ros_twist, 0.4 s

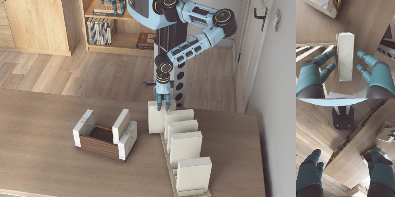R 282 46 507, 0 0 -100, 0 100 0, 112, tips 19 -66 131, 19 66 131, -19 66 131, -19 -66 131. L 265 447 185, 0 0 -100, -47 -89 0, 53, tips 19 34 131, 19 -34 131, -19 -34 131, -19 35 131. Base. Camera 1015 1473 1299, -42 -64 -65, -84 55 0

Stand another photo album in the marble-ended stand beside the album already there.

right_twist: {linear: {x: -0.001, y: 0.000, z: 0.000}, angular: {x: 0.00, y: 0.00, z: 0.00}}
right_gripper: {position: 0.112}
right_thumb: {thumb_x: 0.000, thumb_y: 0.000, thumb_z: 0.000}
right_index: {index_x: 0.000, index_y: 0.000, index_z: 0.000}
right_middle: {middle_x: 0.000, middle_y: 0.000, middle_z: 0.000}
right_ring: {ring_x: 0.000, ring_y: 0.000, ring_z: 0.000}
left_twist: {linear: {x: 0.000, y: 0.000, z: 0.000}, angular: {x: 0.00, y: 0.00, z: 0.00}}
left_gripper: {position: 0.017}
left_thumb: {thumb_x: 0.000, thumb_y: -0.043, thumb_z: 0.000}
left_index: {index_x: 0.000, index_y: 0.042, index_z: 0.000}
left_middle: {middle_x: 0.000, middle_y: 0.040, middle_z: 0.000}
left_ring: {ring_x: 0.000, ring_y: -0.045, ring_z: 0.000}
cmd_vel: {linear: {x: 0.000, y: 0.000}, angular: {z: 0.000}}
